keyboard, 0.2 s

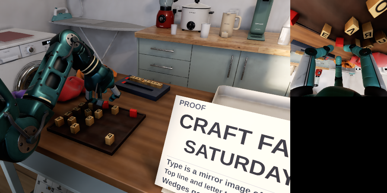R -137 350 653, 1 84 54, -94 -17 29, 32, tips 0 -24 152, 21 12 152, -21 12 153. Base. Camera 406, 1 47 88, 100 -2 0

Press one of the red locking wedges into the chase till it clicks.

> f8
